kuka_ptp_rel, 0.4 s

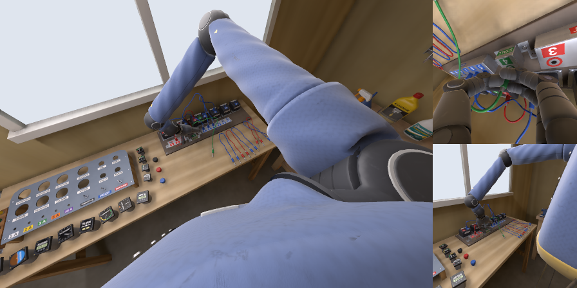R joints 93 5 -135 98 -78 -25 125, 755 -128 78, 39 -48 -79, 49 83 -26, 0, tips 0 -13 159, 15 0 158, -15 15 162. Torso joints 912. Base. Head -24 57. Camera 124 -32 864, 50 -22 -84, -40 -92 0

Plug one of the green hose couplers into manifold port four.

PTP_REL {A1 -0.53, A2 -0.09, A3 -0.15, A4 -0.49, A5 0.21, A6 -0.30, A7 -0.15}
SET_thumb({thumb_x 0.0, thumb_y 11.2, thumb_z -9.1})
SET_index({index_x 0.0, index_y -8.9, index_z -6.7})
SET_middle({middle_x 0.0, middle_y -8.9, middle_z -6.0})
